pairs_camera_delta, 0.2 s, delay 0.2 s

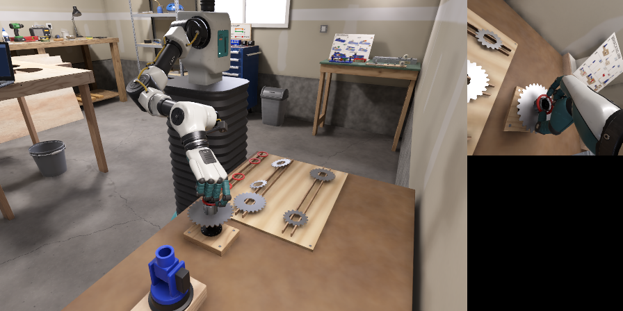R -57 118 688, -12 94 32, 66 32 -68, 24, tips 16 20 106, 17 73 107, 6 44 66, -10 41 59, -21 40 53. Base. Camera 1300, 0 -90 -44

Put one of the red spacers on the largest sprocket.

position x=-2 y=+4 z=-1 grip=-15 thumb thumb_x=+0 thumb_y=+3 thumb_z=-1 index index_x=+1 index_y=-5 index_z=-1 middle middle_x=+0 middle_y=+0 middle_z=+0 ring ring_x=+0 ring_y=+0 ring_z=+0 little little_x=+0 little_y=+0 little_z=+0 | base forward=+0 left=+0 turn_left=+0.0
